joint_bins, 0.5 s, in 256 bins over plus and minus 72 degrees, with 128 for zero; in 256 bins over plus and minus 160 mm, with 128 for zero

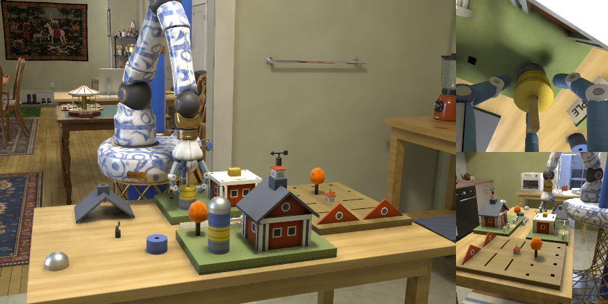R joints -48 24 -6 139 8 17 16, 284 204 67, 1 0 -100, 94 33 1, 64, tips 0 -40 147, 35 20 147, -35 20 147. Torso joints 582. Base. Camera 1735 367 488, -98 -3 -21, -4 100 2

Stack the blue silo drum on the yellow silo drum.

127 111 122 121 122 152 129 113 128 128 128 128 128 128 128 128 128 128 128 128 128
